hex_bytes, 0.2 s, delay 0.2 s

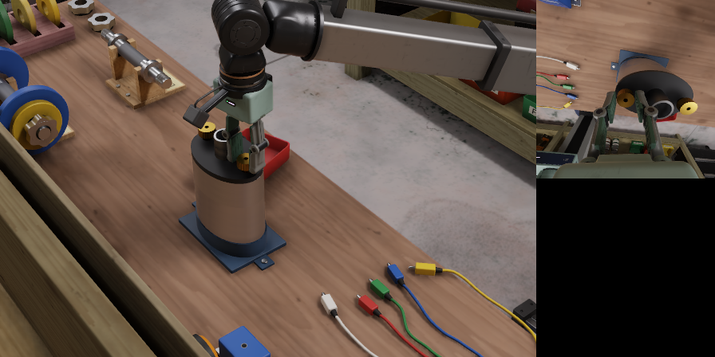R -50 815 1064, 0 100 0, -75 0 66, 31. Camera 1011, -1 63 78, 100 2 0

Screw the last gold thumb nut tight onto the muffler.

80080080080180129FAC4
